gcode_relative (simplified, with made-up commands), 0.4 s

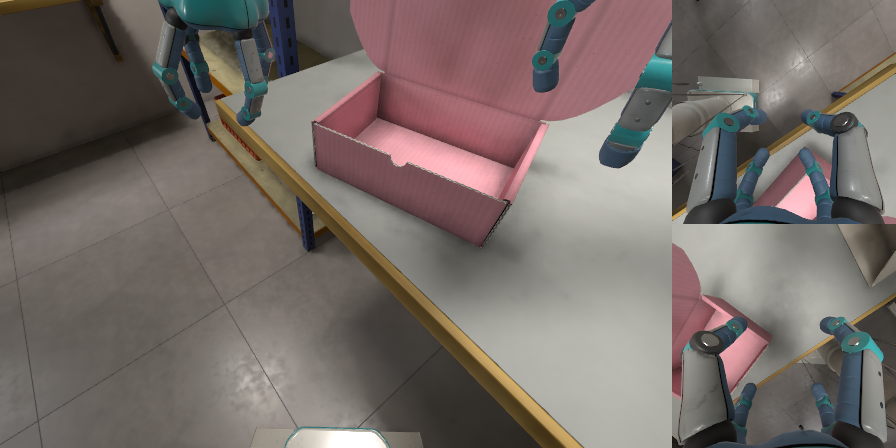R 339 -187 994, 1 -21 -98, -75 64 -14, 102, tips 0 -58 123, 57 0 124, 0 57 123, -58 0 123. L 454 125 923, -1 20 -98, 67 73 14, 54, tips 0 34 123, 34 0 123, 0 -33 123, -34 0 123. Base. Head 1 51. Camera 153 2 1090, 63 1 -78, 2 -100 0

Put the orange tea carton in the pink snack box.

T1 G91 G1 X10.4 Y-32.8 Z-26.2 A-0.2 B-2.0 C-13.5 S104.8
T1 M100 (thumb) 0.0 -1.9 -0.1
T1 M100 (index) 1.7 0.0 0.0
T1 M100 (middle) 0.0 2.0 0.0
T1 M100 (ring) -1.0 0.0 -0.2
T2 G91 G1 X0.0 Y0.0 Z0.0 A0.0 B0.0 C0.0 S54.0
M100 (base) -0.7 0.0 0.0
